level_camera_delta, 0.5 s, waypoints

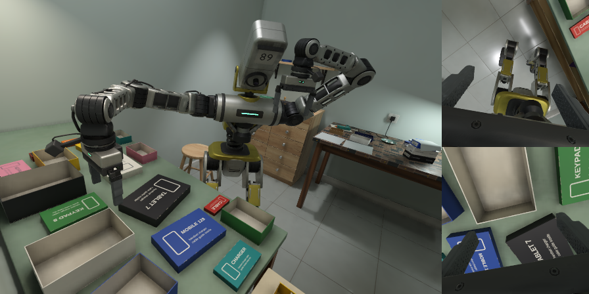R -256 355 450, 1 100 0, -76 1 65, 110. L 278 172 761, 0 100 0, -100 0 -9, 110. Base. Camera 526, 5 41 91, 99 -11 0

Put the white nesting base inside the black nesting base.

R500499501500500500500 L500500502500500500500 B516500501
